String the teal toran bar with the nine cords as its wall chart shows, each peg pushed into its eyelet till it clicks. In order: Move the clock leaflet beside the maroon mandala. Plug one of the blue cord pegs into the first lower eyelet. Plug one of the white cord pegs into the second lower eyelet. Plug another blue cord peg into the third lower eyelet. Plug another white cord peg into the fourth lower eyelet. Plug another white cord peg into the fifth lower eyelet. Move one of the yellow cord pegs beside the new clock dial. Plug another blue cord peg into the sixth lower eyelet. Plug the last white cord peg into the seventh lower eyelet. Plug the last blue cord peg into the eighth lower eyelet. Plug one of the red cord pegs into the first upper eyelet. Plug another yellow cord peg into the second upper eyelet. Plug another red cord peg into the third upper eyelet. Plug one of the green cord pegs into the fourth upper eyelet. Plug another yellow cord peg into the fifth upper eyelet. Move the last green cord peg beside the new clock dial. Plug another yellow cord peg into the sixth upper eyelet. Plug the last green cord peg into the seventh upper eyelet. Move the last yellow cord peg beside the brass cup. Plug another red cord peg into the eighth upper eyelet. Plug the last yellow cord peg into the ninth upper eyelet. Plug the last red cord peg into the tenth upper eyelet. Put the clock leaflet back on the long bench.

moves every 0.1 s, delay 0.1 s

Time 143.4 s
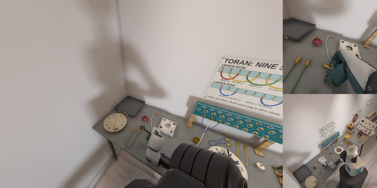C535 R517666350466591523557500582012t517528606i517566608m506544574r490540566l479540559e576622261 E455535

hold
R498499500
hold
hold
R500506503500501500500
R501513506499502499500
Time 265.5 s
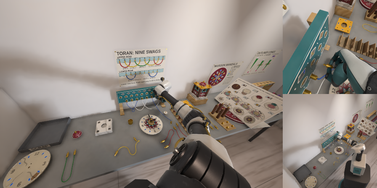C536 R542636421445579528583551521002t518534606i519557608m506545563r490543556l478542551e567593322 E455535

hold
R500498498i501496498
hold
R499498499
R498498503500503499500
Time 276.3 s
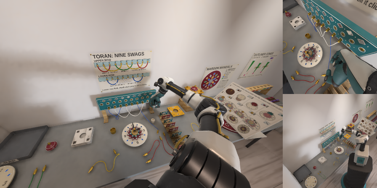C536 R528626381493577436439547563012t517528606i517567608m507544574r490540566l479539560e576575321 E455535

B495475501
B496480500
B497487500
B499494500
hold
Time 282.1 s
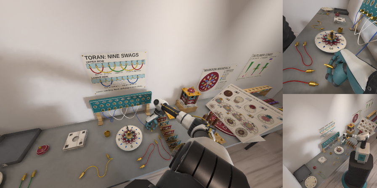C536 R522664360509588453401513504002t517534606i519558608m507544565r490540558l479540553e573599314 E455535

R482489508494527486500t501504498m500501499r500501499l500501499
R482487509494529485500
R484487511495532485500
R485486513495534485500t501505498i501494497r499502499l500501500
R486486514495537486500i501493497
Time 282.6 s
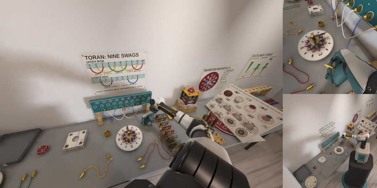C536 R514659364504580441419537545002t517534606i519558608m507545563r490541557l478541551e572600314 E455535

R488485514496538486500t501507497i501492496
R490485514496539487500
R493485515497539488500t501509496i501491495m500500499
R495485515498539489500l500500499
R496485514500538490500
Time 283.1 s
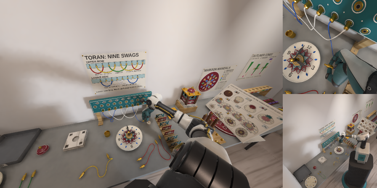C536 R509652372482577439468554578002t517534606i518557608m507545563r490543556l478542551e571600314 E455535

R497485514500539492500i502491495
R499485514501540493500
R500485513502540494500
R501484512503541495500
R502485511504541497500
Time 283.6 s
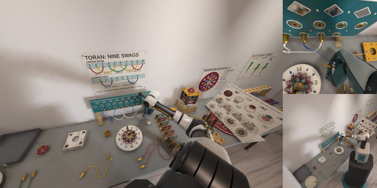C536 R507646380459582460528553580001t517534606i519557608m507545562r490543556l478542551e571600314 E455535

R503485511504541499500t501507497i501492496
R503485510505541500500t502506497i501493496
R503484509506540502500t502505498i501494497
R503485508507539503500t501504498i501495497
R503487508507535504500t500503499
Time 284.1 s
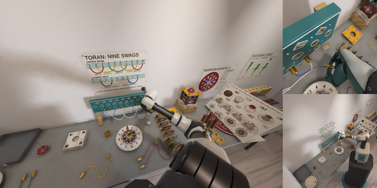C536 R509639386445583500573548549002t518534606i519557608m507545562r490543556l478542551e570602313 E455535

R501489508506530504500
R499491512505521503500m500500501l501500501
R497494517503513502500
R496497516502507501500
R497498509
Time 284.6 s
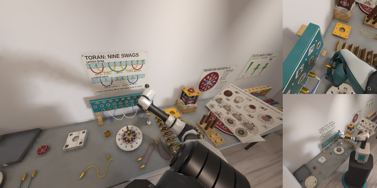C536 R509635394446579528584550522002t517534606i519557608m507545563r490543556l478542551e562608313 E455535

R498499502
hold
hold
hold
hold
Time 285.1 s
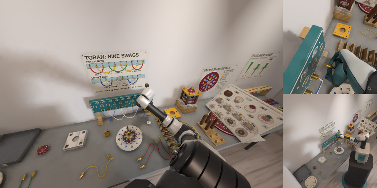C536 R509635395446579529584549521002t517534606i519557608m507545563r490543556l478542551e559610313 E455535

hold
hold
hold
hold
hold
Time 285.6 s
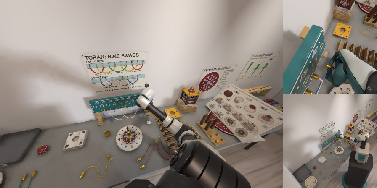C536 R509635395446579529584549521002t517534606i519557608m507545563r490543556l478542551e559610313 E455535

hold
hold
R499498504498500500500
R497498508497499500500
R496498511497499500500
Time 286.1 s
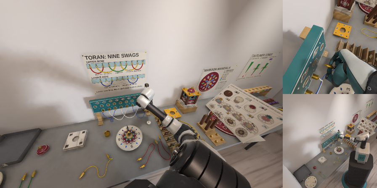C536 R509635396446580528584550520002t517534606i519557608m507545563r490543556l478542551e558610314 E455535

R496499509498499500500
R497499507
R498499505
R498498505
R499497504
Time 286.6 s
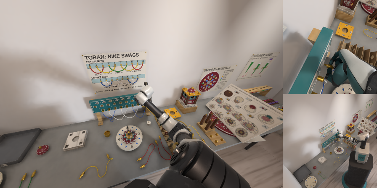C536 R507636400446580525584551520002t517534606i519557608m507545563r490543556l478542551e552610316 E455535

R499498504
R499498503
hold
R499498500
Rt502505498
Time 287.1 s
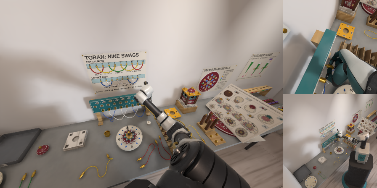C536 R507636402446580525584550520002t517534606i519557608m507545563r490543556l478542551e550610317 E455535

Rt502506497i501494497
Rt502507497i501493496
Rt501508496i501492495m500500499
Ri501491495
Ri502492496
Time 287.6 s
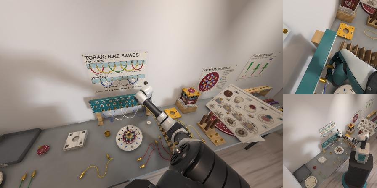C536 R507636402446580525584550520002t517534606i518557608m507545563r490543556l478542551e550610317 E455535

Rt501504498i501495497r500500499l500500499
Rt502503499i501496498
Rt502504498i501494497
R499498501t501503499i501495498l500500501
R498498502t501504498i501494497
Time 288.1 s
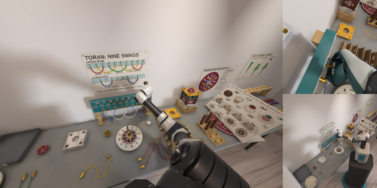C536 R507635402446580525584550520002t517534606i519558608m507545562r490543556l478542550e550610317 E455535

Rt501505498i501493496
Rt501506498i501492496l501500500
R499499501t501507497i501491495
Rt502508497i502491495
R499498500t502508496i502490495
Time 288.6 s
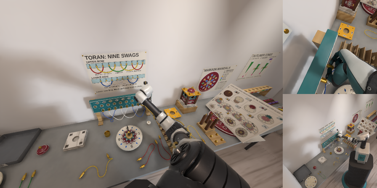C536 R507636403446580525584551520001t517534606i518557608m507545562r490543556l478542551e549610318 E455535

hold
Rt501505498i501495497
R500498499t500501500i500499500
R500498498t500498501i500502500
Rt500497500i500502499
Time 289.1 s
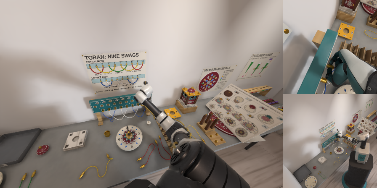C536 R507635403446580525584551520002t517534606i518558608m507545562r490543556l478542551e549610317 E455535

R500499495i500502499
R501499488
R503499483t500501500
R503501482
R503501486i500501500m500500501r500499501l500500501
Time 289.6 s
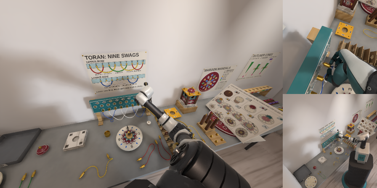C536 R508636398446580526584550520006t517532606i518561608m507545562r490543556l478542551e553610316 E455535

Rm500499505r500498504l500498504
R500499497m500499506l500499503
Rt501500500m500500506r500499506l501498505
R499498499m499500506l500500503
Rm499500505l500500503
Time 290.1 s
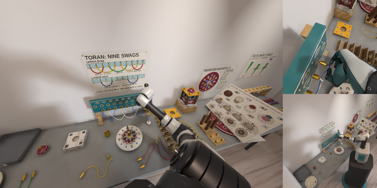C536 R508637396446580525584550520005t517533606i518562608m507544569r490541561l478540556e556610314 E455535

Rt500504500i500495500m500499504r500499504l501499503
hold
Ri500495500
Rt500502500i501495500
Ri501495500
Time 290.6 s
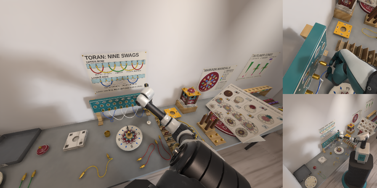C536 R508636396446580525584550520000t517536606i518557608m507543574r490540566l479539559e556610314 E455535

Ri501495500
Rt500502500i500495499
Rt500503501i500495499
Rt500504501
R499498500t500504500
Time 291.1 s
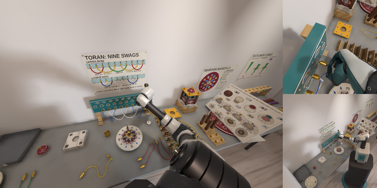C536 R508636396446580525584550520000t517539607i519550608m507543574r490540566l479539559e556610314 E455535

R499498501t500505499
R498498503t500506499i501497498
R498498505t501503498i501497497
R497497508t501507495i502492494m500500498r500501498l500501499
R496497510t502511492i503488491m500500497r500500497l501500497
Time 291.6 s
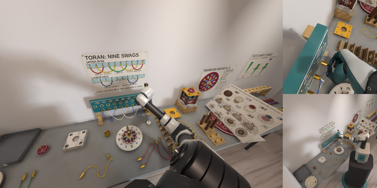C535 R508636397446580525584550520000t517541608i519552609m507543574r490540566l479539559e555610315 E455535

R496498510500500500500t502513492i503487491m500500497
Rm500500497r500500497l501500497
Rm500500497r500500497
R498498503m500500497l500500498
Rm500500497r500500497l500500498
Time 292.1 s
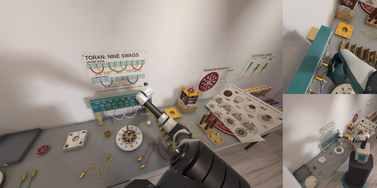C535 R507636400446580525584551520000t517542606i519550608m507543569r490540561l479539555e551611317 E455535

Rm500500497l500501498
Rm500500497r500501497l500501498
Rm500500497l500501498
Rm500501498r500501498
Rm500501498l500501499
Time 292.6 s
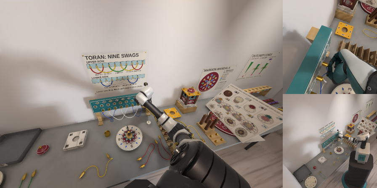C535 R507636400446580525584550520000t517542606i519550608m507543564r490541558l479540552e551611317 E455535

Rr500501499l500501499
Rm500501499
Rr499501499
Rr499501499
Rr500502499
